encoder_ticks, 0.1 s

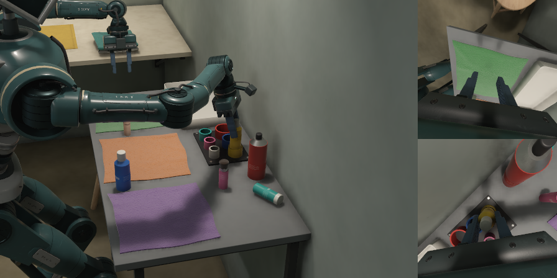R joints 84 17 -86 64 -112 89 -92, 610 -133 90, 19 -18 -96, -65 -76 1, 33. L joints 84 76 -85 100 -77 87 -77, 416 371 121, -5 -25 -97, 98 -17 -1, 42. Torso joints 316. Base. Camera -115 -1473 947, 37 78 -50, 91 -42 2
2999,2243,1065,2780,778,3060,997,33,3006,2913,1084,3183,1172,3038,1176,42,316,0,0,2048

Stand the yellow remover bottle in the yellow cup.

2994,2243,1063,2778,775,3052,998,22,3006,2913,1084,3183,1172,3038,1176,42,316,0,0,2048
